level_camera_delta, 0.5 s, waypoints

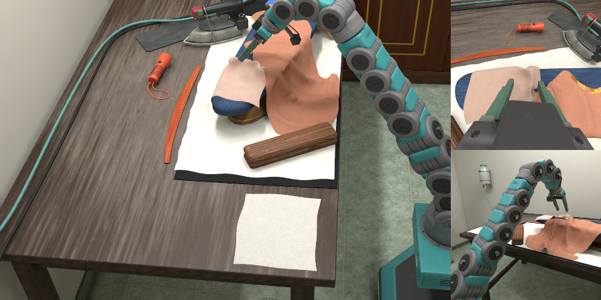R -15 1093 1640, -53 80 27, 45 0 89, 52. Camera 2047, -5 67 74, 100 7 0

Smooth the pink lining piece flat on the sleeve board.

R515508501500500501479
